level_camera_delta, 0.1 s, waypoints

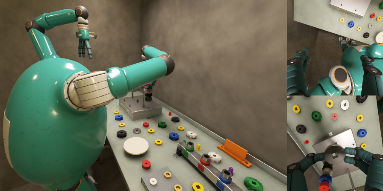R 22 255 917, -1 100 0, -99 -1 -11, 41, tips 0 -31 129, 12 28 131, -12 27 130. L -359 62 903, 0 100 0, 66 0 -75, 126, tips 0 75 145, 12 -74 147, -12 -74 147. Base. Camera 489, 1 33 94, 100 -3 0

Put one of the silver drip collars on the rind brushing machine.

R496501516501496499486t500514494i500487494m500488496 L500499500500500500500 B499500500
